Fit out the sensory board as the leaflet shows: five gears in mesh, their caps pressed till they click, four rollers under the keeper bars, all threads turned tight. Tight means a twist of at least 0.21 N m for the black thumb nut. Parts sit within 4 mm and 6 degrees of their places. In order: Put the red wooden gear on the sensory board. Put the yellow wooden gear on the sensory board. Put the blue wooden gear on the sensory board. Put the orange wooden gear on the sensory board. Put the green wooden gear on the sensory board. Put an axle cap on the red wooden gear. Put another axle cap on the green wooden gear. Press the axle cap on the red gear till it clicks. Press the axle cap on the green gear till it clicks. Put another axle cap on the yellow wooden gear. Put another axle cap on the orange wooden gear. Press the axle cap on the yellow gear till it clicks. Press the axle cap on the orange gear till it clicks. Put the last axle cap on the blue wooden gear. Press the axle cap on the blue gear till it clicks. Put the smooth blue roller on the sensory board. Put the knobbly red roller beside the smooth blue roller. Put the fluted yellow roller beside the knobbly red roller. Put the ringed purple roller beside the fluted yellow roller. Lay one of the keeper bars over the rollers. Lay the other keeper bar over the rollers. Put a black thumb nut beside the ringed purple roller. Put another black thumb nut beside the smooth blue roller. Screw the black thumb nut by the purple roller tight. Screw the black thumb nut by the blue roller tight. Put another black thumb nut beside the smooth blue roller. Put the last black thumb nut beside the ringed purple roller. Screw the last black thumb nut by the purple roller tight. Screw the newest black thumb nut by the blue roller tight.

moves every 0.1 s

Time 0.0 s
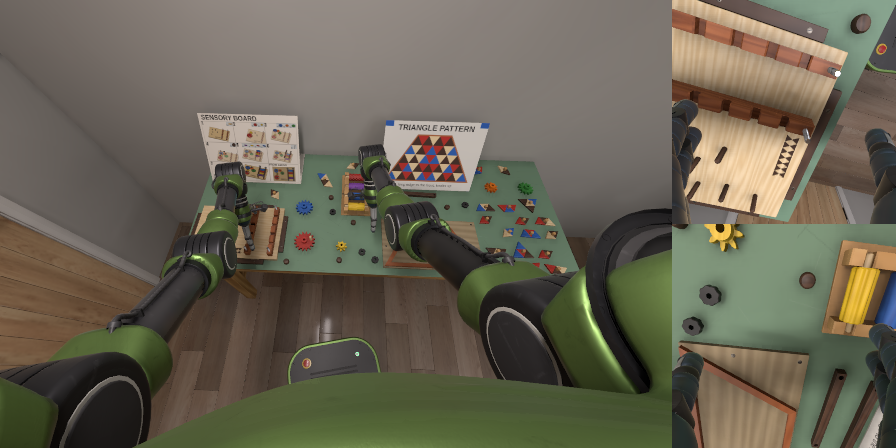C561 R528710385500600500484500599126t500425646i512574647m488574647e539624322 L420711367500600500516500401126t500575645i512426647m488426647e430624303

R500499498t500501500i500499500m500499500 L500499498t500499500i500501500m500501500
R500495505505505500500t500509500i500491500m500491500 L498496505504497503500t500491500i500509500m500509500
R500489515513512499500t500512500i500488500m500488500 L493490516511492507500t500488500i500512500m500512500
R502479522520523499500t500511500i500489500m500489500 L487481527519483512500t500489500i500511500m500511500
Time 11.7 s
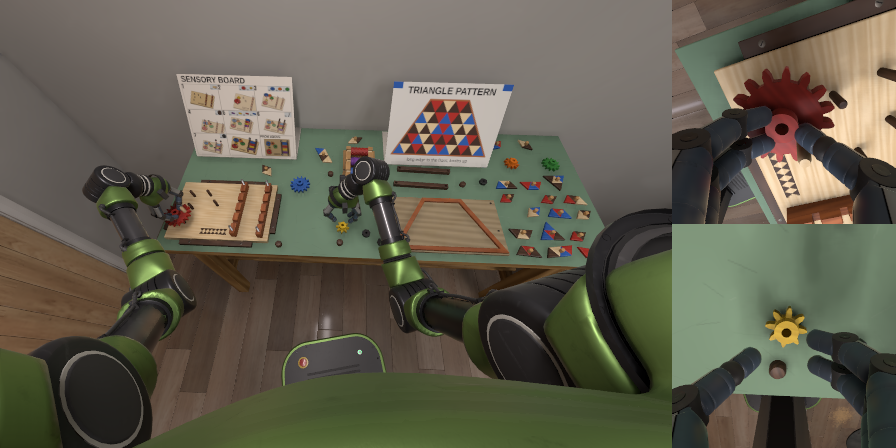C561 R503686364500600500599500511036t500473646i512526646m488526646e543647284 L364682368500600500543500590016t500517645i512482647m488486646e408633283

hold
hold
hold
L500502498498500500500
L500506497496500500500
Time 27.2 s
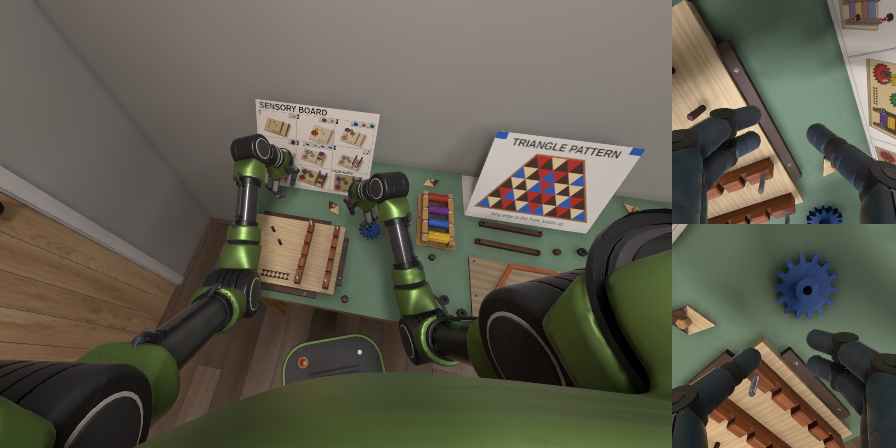C561 R518680362499600500570500428036t500473645i512526647m488525647e547651268 L459674387500600500565500576036t500527646i512474647m488474647e443637289

R536521505501504499500 L569504524
R519514503 L557507519
L539507513
L521505506
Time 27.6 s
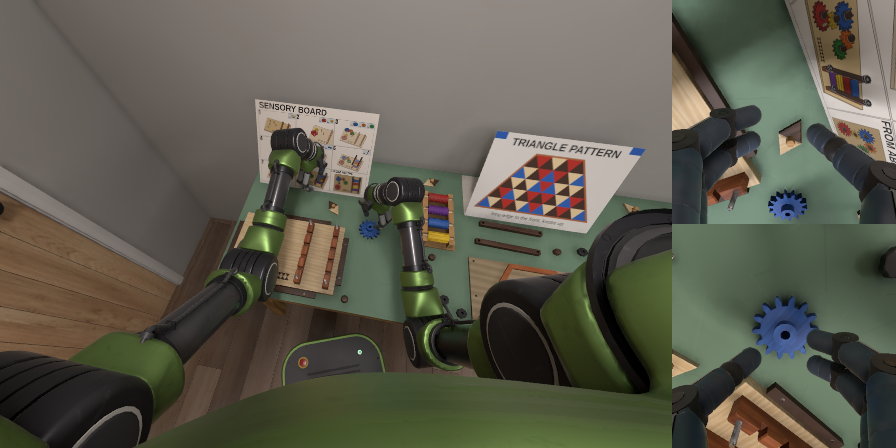C561 R527686363499600500567501426036t500473645i512526647m488525647e548651266 L480676394499600499564501577036t500527646i512474647m488474647e452630297

hold
hold
hold
hold
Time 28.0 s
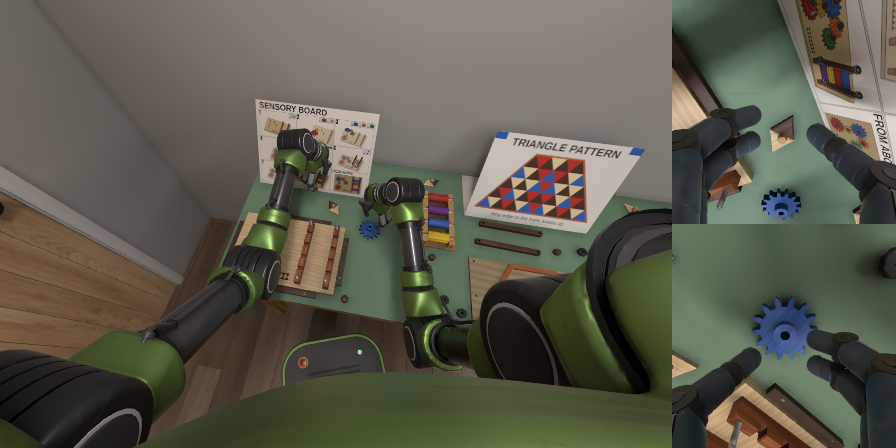C561 R528686363500600500567500426036t500473645i512526647m488525647e548651266 L482677395500600499564501577036t500527646i512474647m488474647e453630297

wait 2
R498499499 L499499499
L498499499
R498500499
R499500499
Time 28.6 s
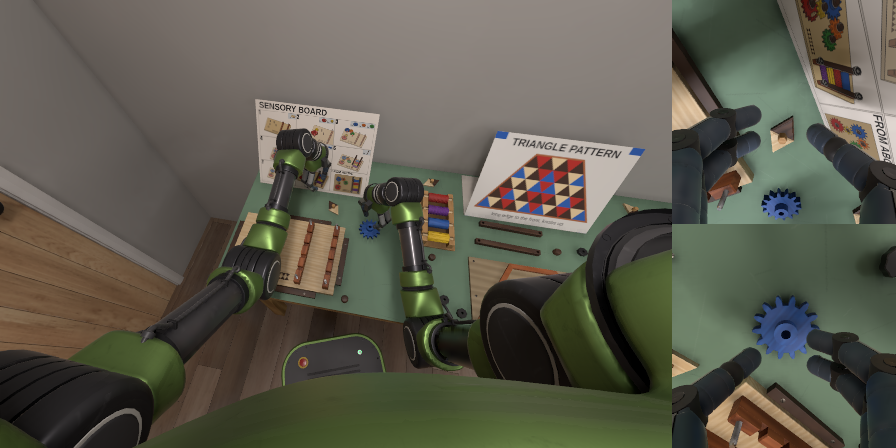C561 R527686363500600500567500426036t500473645i512526647m488525647e548651266 L481677395500600499564501577036t500527646i512474647m488474647e453630297

hold
hold
R499511498
R499522497499500500500
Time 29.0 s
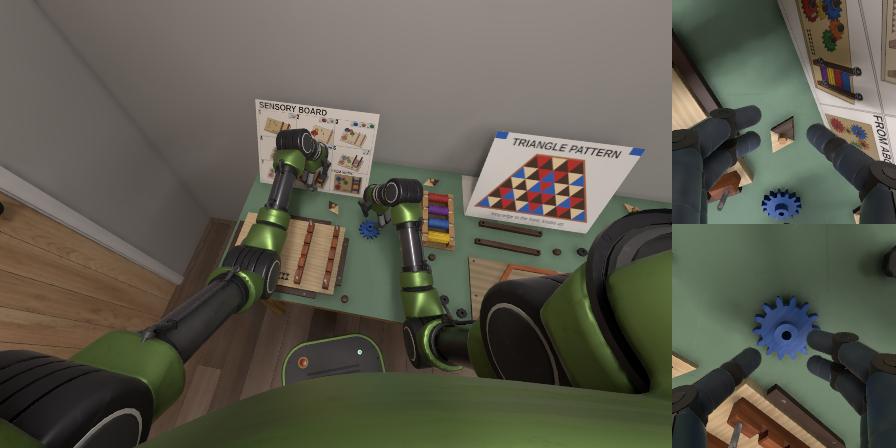C561 R527688363500600500567500426036t500473645i512526647m488525647e548651266 L481677395500600499564501577036t500527646i512474647m488474647e453630297

R499529497
R499527498t500504500i500496500m500496500
R499521499t500508500i500492500m500493500
R499515499t500506499i500495499m500495499
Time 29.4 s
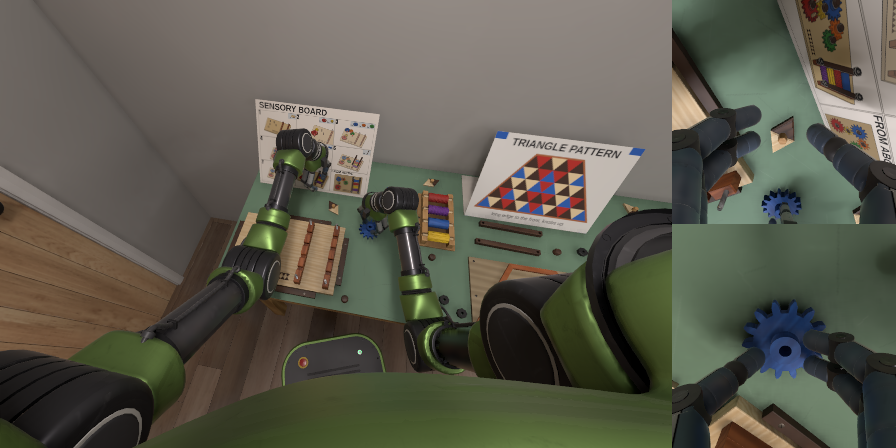C561 R527697363500600499567500426027t500478645i512522647m488521647e549651265 L481677395500600499564501577036t500527646i512474647m488474647e453630297

R499508499t500502500i500498500m500497500
Rt500504500i500495500m500495500
Ri500496501
R500500499i500496500
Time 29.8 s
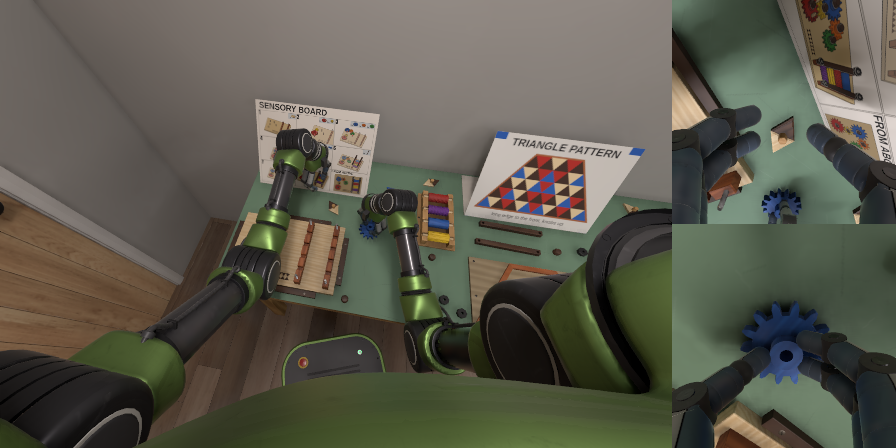C561 R527698363500600500567500426020t500481646i512518647m488517647e549651264 L481677395500600499564501577036t500527646i512474647m488474647e453630297

Rt500505498i500497498m500496498
R500499499t500512495i500491496m500491496
R500495499t500516493i500488495m500487495
R500489499
R500478499t500516493i500487495m500487495
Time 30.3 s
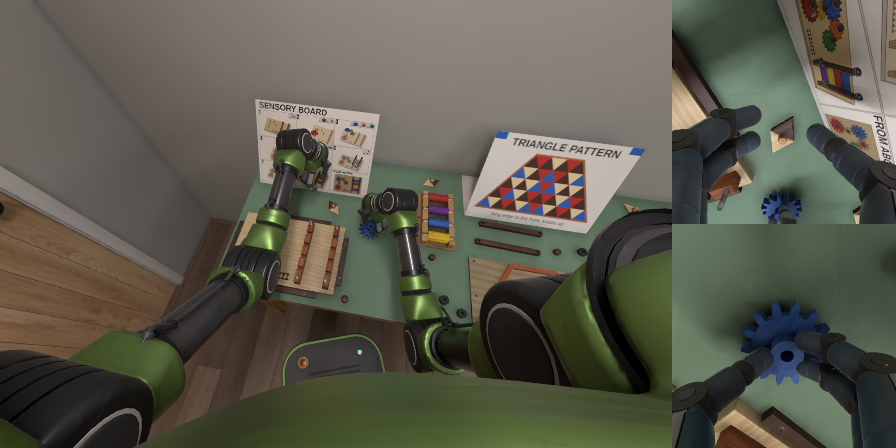C561 R527696363500600499567500426016t500483644i512517646m488516646e549651264 L481677395500600499564501577036t500527646i512474647m488474647e453630297

R500469499t500516493m500486495
R499464499t500517493i500485495
R499465499m500485495
R499475499t500515494i500487495m500487495
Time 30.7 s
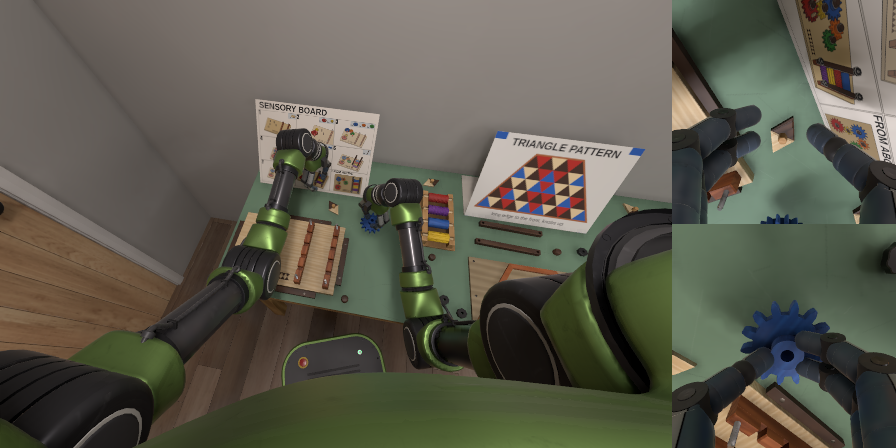C561 R527685363500600500567500426016t500484644i512517646m488516646e548651266 L481677395500600499564501577036t500527646i512474647m488474647e453630297

Rt500511496i500490497m500490497
Rm500491497
R500498499
Rt500510497
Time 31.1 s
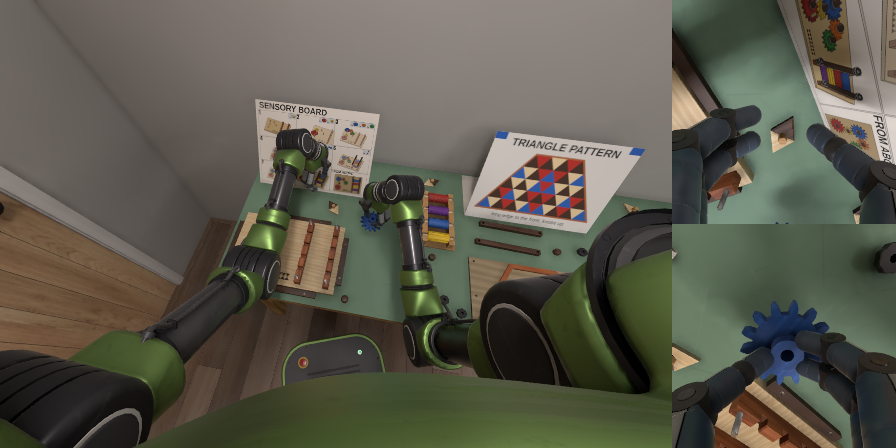C561 R527683363500600499567500426016t500483644i512517646m488516646e548651267 L481677395500600499564501577036t500527646i512474647m488474647e453630297

hold
Ri500491497m500491497 L493497500504503503500
Rm500492497 L480492503510510509500
Rt500510496i500492497 L466487507517519517500
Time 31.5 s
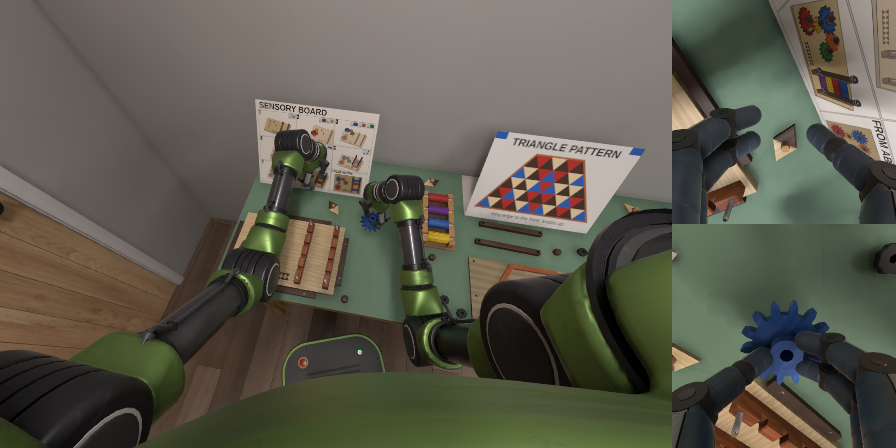C561 R527683363500600499567500426017t500483645i512517646m488516646e548651267 L478675396494600506568499573036t500527646i512474647m488474647e452631296

L454484510522528526500
Rt500509497m500493497 L450481511525534532500
L451478512525536536500
L458474513523537538500
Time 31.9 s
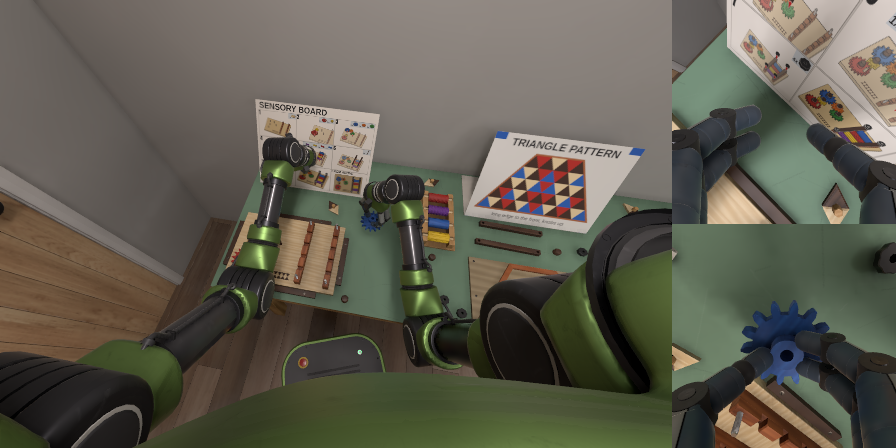C561 R527683363500600499567500426017t500483645i512517646m488516646e548651267 L461669401469586540589512543036t500527646i512474647m488474647e449637289

L464472513521537539500
L472470512519538540500
L478469510518538540500
L486469507516538541500
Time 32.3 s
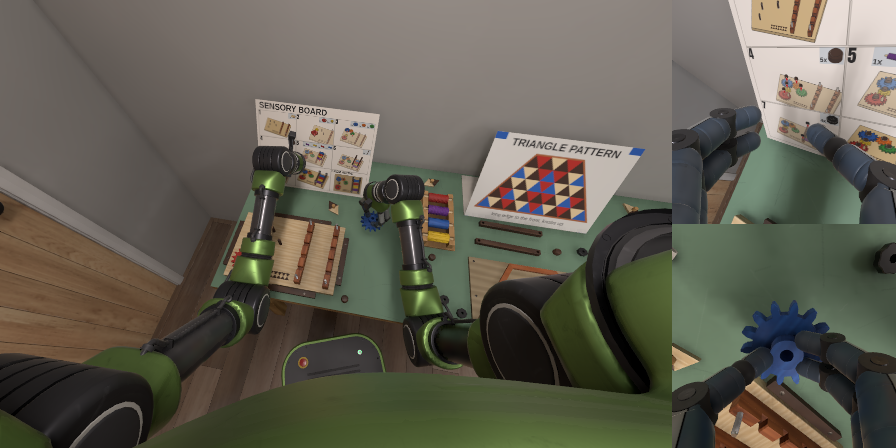C561 R527683363500600499567500426017t500483645i512517646m488516646e548651267 L451658406461556573587548509036t500527646i512474647m488474647e447641282

L493469504515538542500
L499471501514538542500
L505475498513538542500
L509479494511538542500
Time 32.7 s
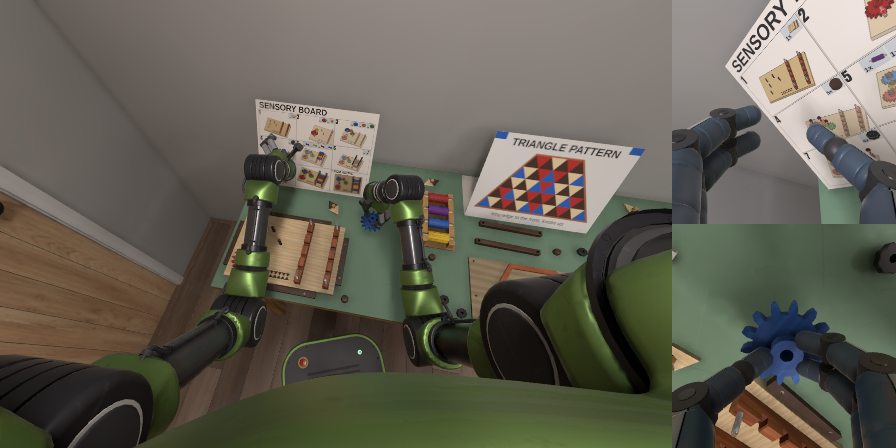C561 R527683363500600499567500426017t500483645i512517646m488516646e548651267 L452648407479527594553584488036t500527646i512474647m488474647e445644276

L513483489510538543500
L515489485508538543500
L517495480507538543500
L516501476505538543500
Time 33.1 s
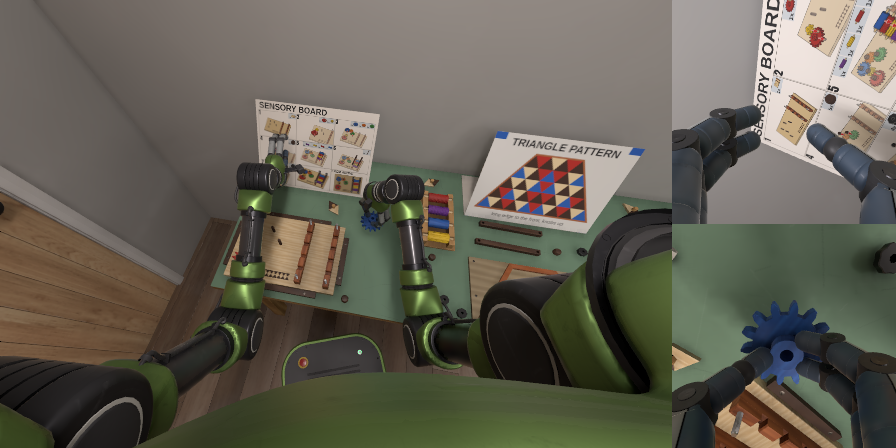C561 R527683363500600499567500426017t500483645i512517646m488516646e548651267 L457645403513515598499599485036t500527646i512474647m488474647e443646270

L515506472504538543500
L512512468502538543500
L509517464500539543500
R495495502 L504522460499539543500
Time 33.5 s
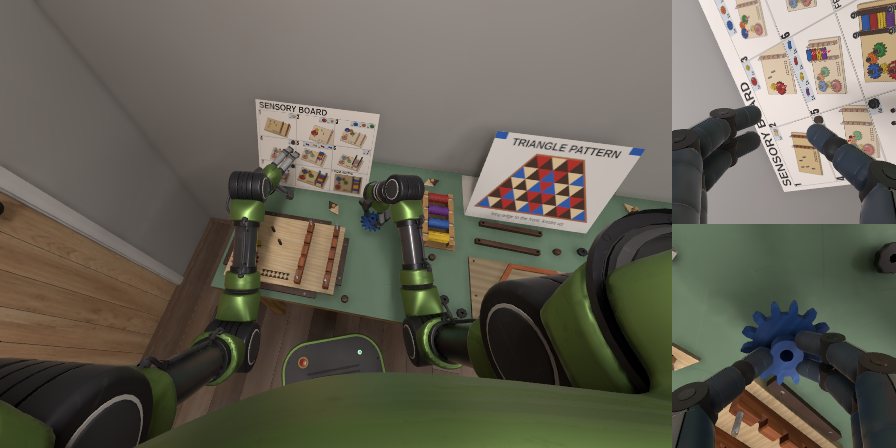C561 R527683363500600499567500426017t500483645i512517646m488516646e548651267 L462649392545528585447585500036t500527646i512474647m488474647e442648264

R485487507500497500500 L499525457498539543500
R468482513500494500500 L492528454496538543500
R450484520501490500500 L485529452495538543500
R436489522500488500500 L477530450493538543500
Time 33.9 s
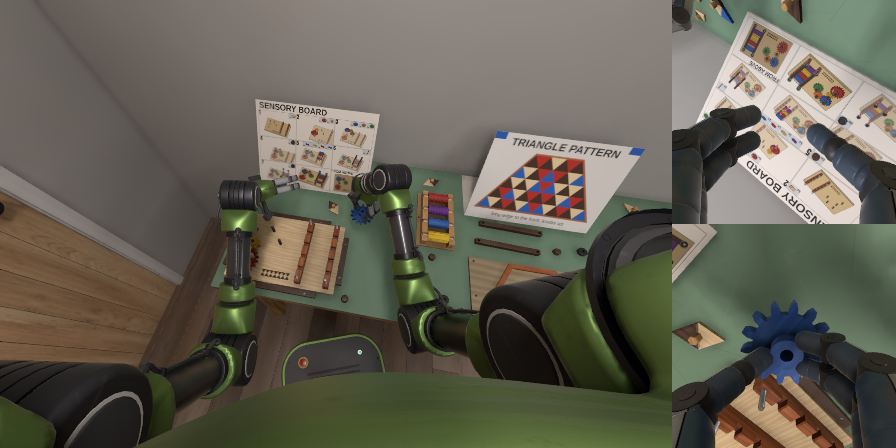C561 R515678368500600500572500431017t500483645i512517646m488516646e546650274 L459659376556558560418550528036t500527646i512474647m488474647e441649258

R427494521500487500500 L469530447491537542500
R422496516500486501500t500511496i500490497m500491497 L462528446490536541500
R421497511501486501500t500513495i500489496m500490497 L456525445488535540500
R420498506501486501500t500515494i500488495m500488496 L451520446487533538500
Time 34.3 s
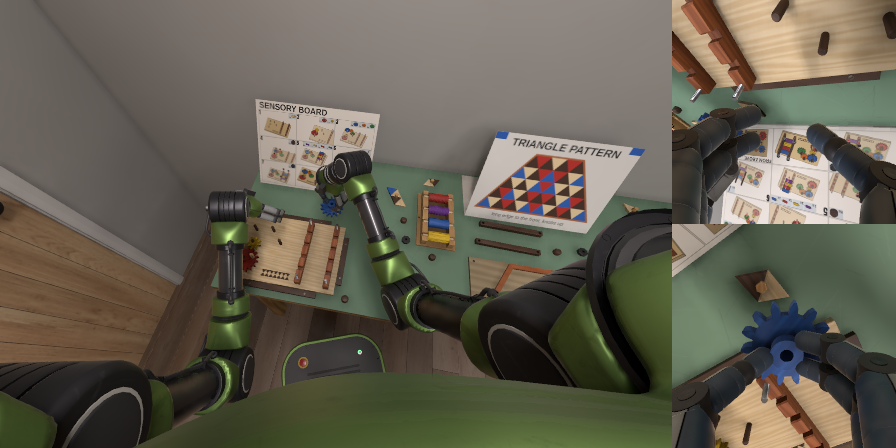C561 R490677374500600499583500444016t500483644i512517646m488516646e538646286 L446670357540587530421516559036t500527646i512474647m488474647e441651251

R420498501501487501500 L448516446486531536500
R420499496500487501500m500489496 L446511448486528533500
R420499491500488501500t500514495 L446507450486525530500
R421500486500487501500 L450504455487517523500
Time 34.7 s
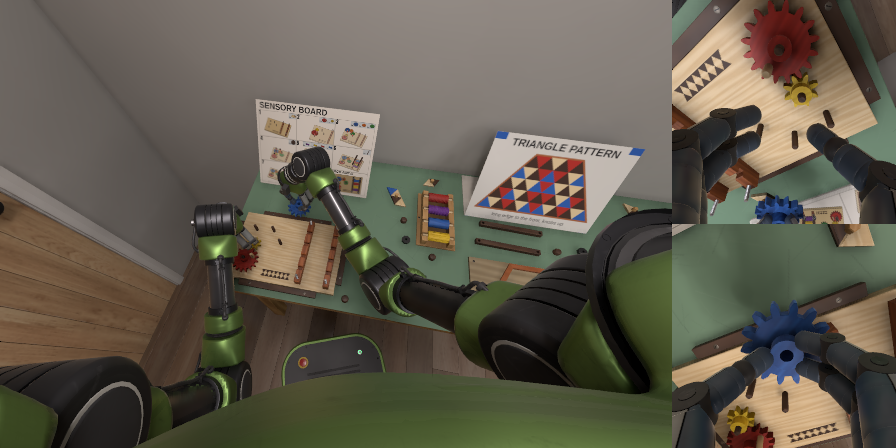C561 R463677373500600499590499457016t500483644i512517646m488516646e526640294 L428674339510599506441501581036t500527646i512474647m488474647e441651243

R422500481501488501500 L457502461491508515500
R425501477501488501500 L470500472495501508500
R428502473501488501500 L484500483
R440507474500490500500
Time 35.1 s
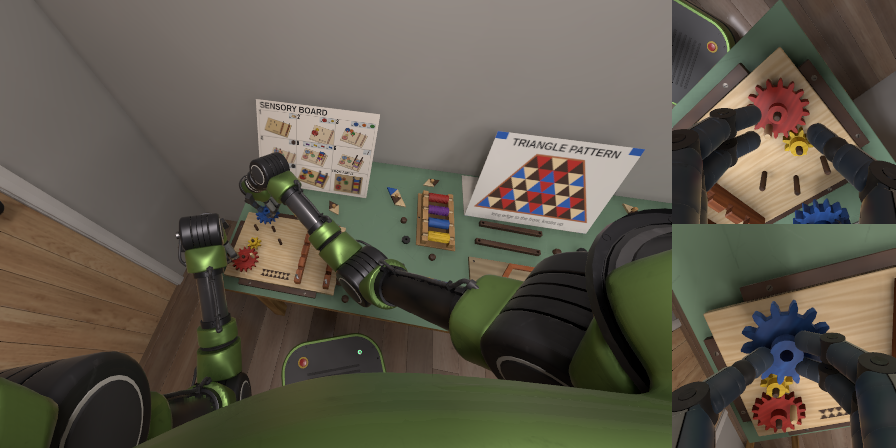C561 R437678365500600500595500470016t500483645i512517646m488516646e514634297 L418674331500600500444500583036t500527646i512474647m488474647e441651237

R456513479500492501500 L500499498
R474515487 L501499500
hold
hold
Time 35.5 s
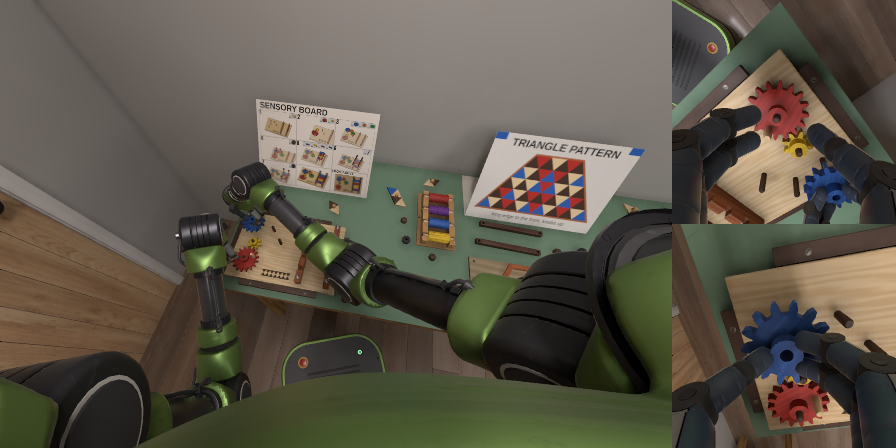C561 R428682361500600500597500475016t500483645i512517646m488516646e508631297 L417674331500600500444500583036t500527646i512474647m488474647e442651237

hold
hold
R501499499
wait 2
L502499499
R502499499 L503499499
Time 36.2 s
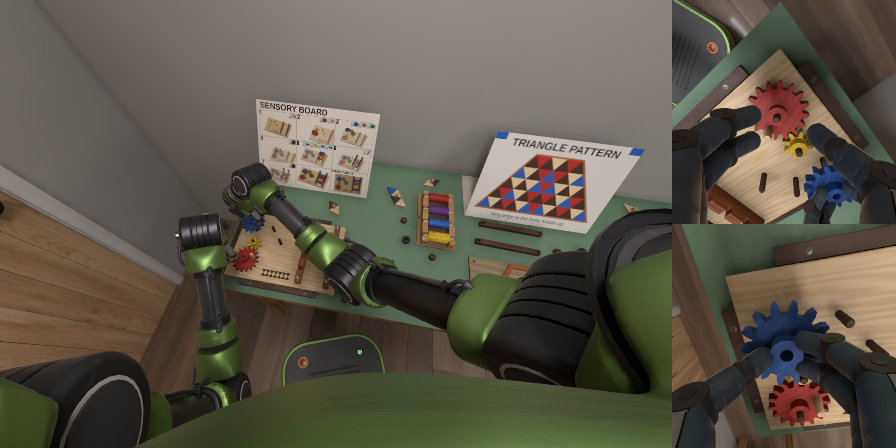C561 R428682361500600500597500475016t500483645i512517646m488516646e508631297 L417674331500600500444500583036t500527646i512474647m488474647e441651237

hold
hold
hold
R502504499500500499500
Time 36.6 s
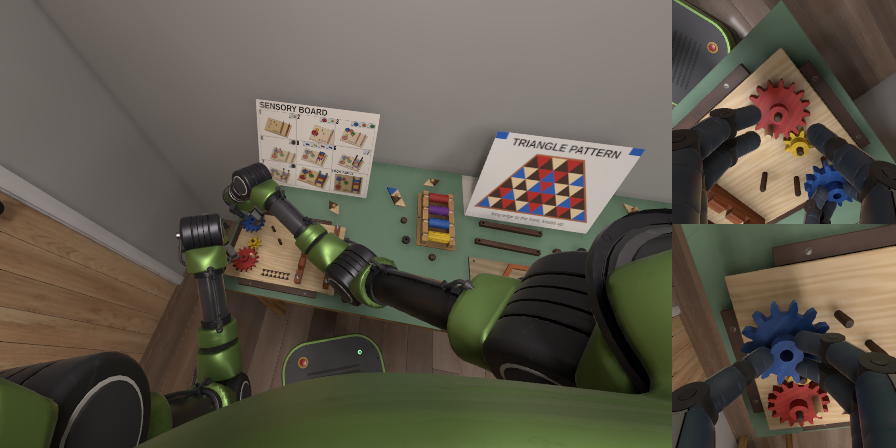C561 R428682361500600500597500475016t500483645i512517646m488516646e508631297 L418674331500600500444500583036t500527646i512474647m488474647e441651237

R502508498
R501509498499501499500
R501508498
R501507499
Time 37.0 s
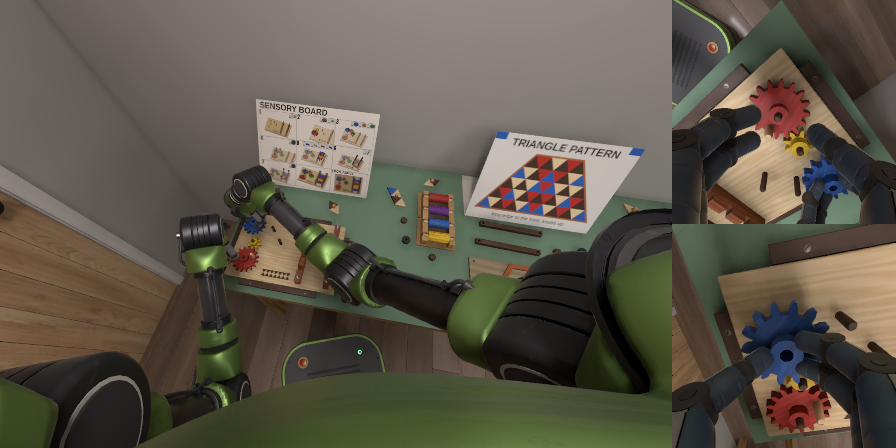C561 R428686361501600499597499474016t500483645i512517646m488515646e508631297 L418674331500600500444500583036t500527646i512474647m488474647e441651237

R501506499
hold
hold
R502500499
hold
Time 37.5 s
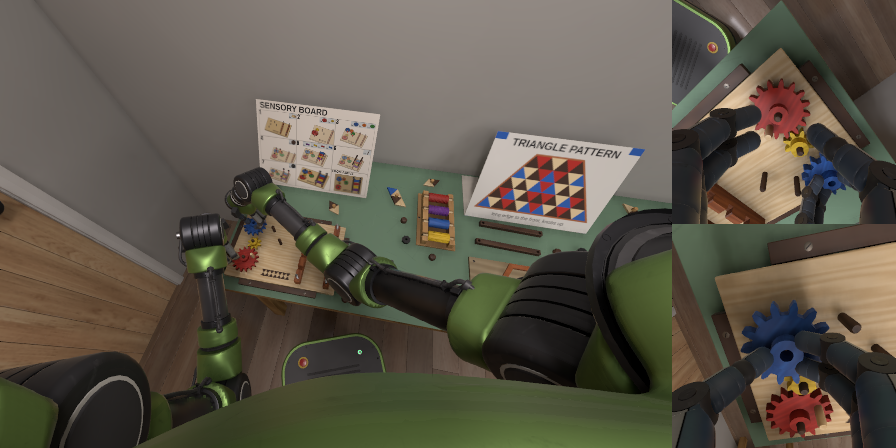C561 R428687361501600499597499474016t500483645i512517646m488515646e508631297 L418674331500600500444500583036t500527646i512474647m488474647e441651237

hold
hold
R501505499
R501511499
R501515499t500513495i500489496m500490496
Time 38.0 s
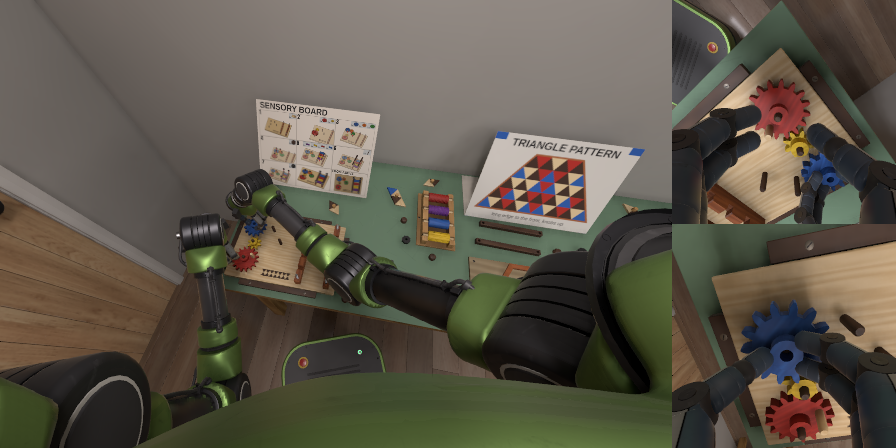C561 R428689361501600499597499474016t500483645i512517646m488515646e508631297 L418674331500600500444500583036t500527646i512474647m488474647e441651237

R502515499
R502512499
R502508499
R501504499
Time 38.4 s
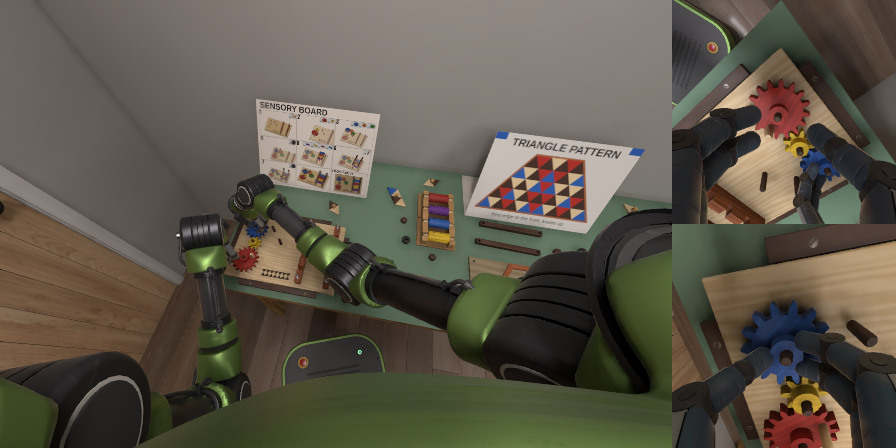C561 R428693361501600499597499474016t500483645i512517646m488515646e508631297 L418674331500600500444500583036t500527646i512474647m488474647e442651237

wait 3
Rt500507497i500494498m500495498
Rt500501500i500499500m500499500
Rt500498500i500501500m500501500
Rt500497500i500503500m500503500
Rt500496500i500504500m500504500
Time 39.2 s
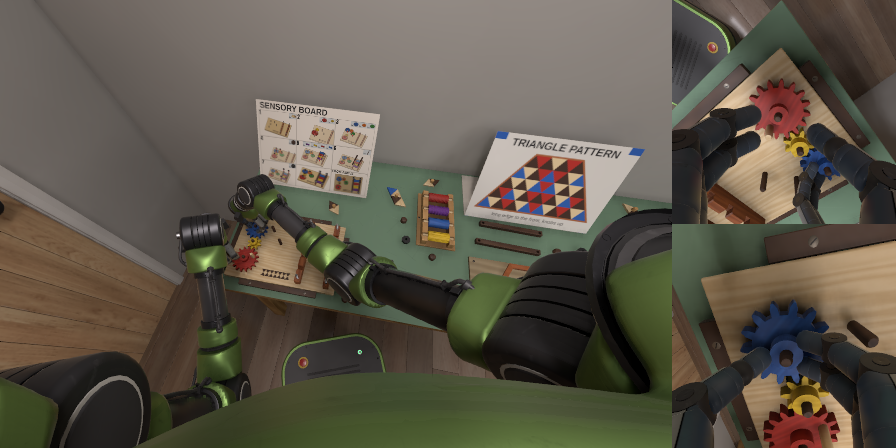C561 R428694361501600499597499474020t500481645i512518646m488517646e507631297 L418674331500600500444500583036t500527646i512474647m488474647e441651237

R501500500i500504500m500504500
Rt500496500
hold
R502493500
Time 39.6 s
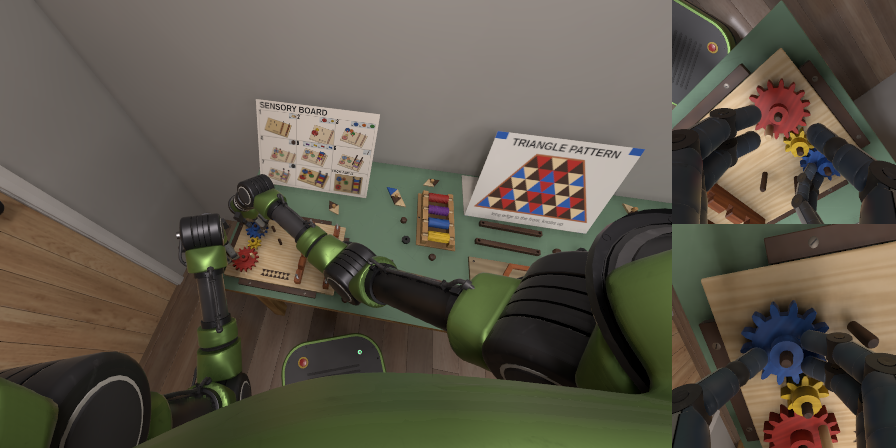C561 R428694361501600499597499474026t500478644i512522646m488521646e507631297 L418674331500600500444500583036t500527646i512474647m488474647e441651237

R504480500t500498501
R514465502501502500500m500502500 L504493501
R530456506501505500500 L509480505500502500500
R548459511500509500500t500497500i500504500m500504500 L521469513500505500500
